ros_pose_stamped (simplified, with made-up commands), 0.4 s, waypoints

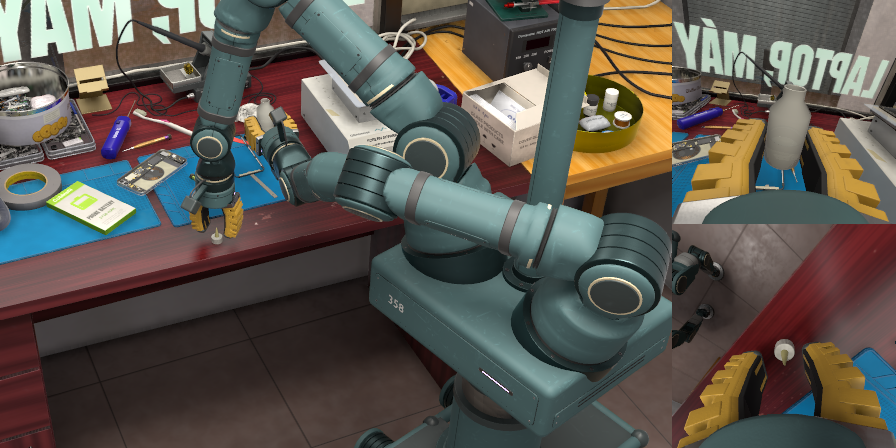R 224 -546 786, 0 0 -100, 56 -83 0, 34. L 71 -599 918, -31 -95 0, -95 31 0, 29. Camera 1129 789 2053, -53 -59 -62, -76 65 3
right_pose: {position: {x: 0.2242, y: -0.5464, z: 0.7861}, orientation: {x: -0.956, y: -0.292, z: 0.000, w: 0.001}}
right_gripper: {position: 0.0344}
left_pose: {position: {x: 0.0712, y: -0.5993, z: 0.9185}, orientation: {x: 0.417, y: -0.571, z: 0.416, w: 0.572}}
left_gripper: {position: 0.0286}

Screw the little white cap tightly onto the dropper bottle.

right_pose: {position: {x: 0.2244, y: -0.5460, z: 0.7641}, orientation: {x: -0.956, y: -0.292, z: 0.000, w: 0.001}}
right_gripper: {position: 0.0329}
left_pose: {position: {x: 0.0712, y: -0.5993, z: 0.9186}, orientation: {x: 0.417, y: -0.571, z: 0.416, w: 0.572}}
left_gripper: {position: 0.0226}
